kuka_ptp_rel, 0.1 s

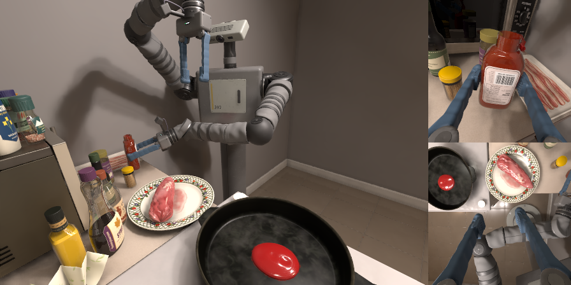R joints 135 14 -97 81 -99 119 -132, 495 -10 389, 21 0 -98, -36 -93 -7, 58. L joints 73 -6 -101 103 14 -66 -76, 432 -344 90, 56 -79 -25, -82 -58 0, 64. Camera 1093 221 442, -88 -27 -38, -27 96 -6

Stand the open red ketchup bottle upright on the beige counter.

L: PTP_REL {A1 -0.34, A2 -0.16, A3 -0.26, A4 -0.64, A5 -0.63, A6 0.47, A7 0.11}
L: GRIP(54.9)
